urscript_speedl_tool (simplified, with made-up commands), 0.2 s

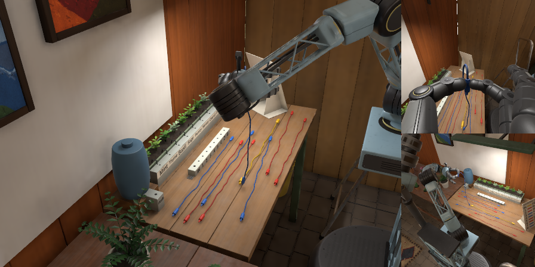R 128 462 1114, 25 18 95, 97 1 -26, 4, tips 0 -16 157, 30 95 176, 0 12 159, -30 95 176. Base. Camera 1750, -2 51 86, 100 3 0

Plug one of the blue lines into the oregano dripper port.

speedl(in_tool([0.003, -0.001, 0.000, -0.01, 0.01, 0.01]), a=5)
rq_move(255)
set_thumb([0.000, 0.000, 0.000])
set_index([0.000, 0.000, 0.000])
set_middle([0.000, 0.000, 0.000])
set_ring([0.000, 0.000, 0.000])
set_base([0.000, 0.000, 0.00])
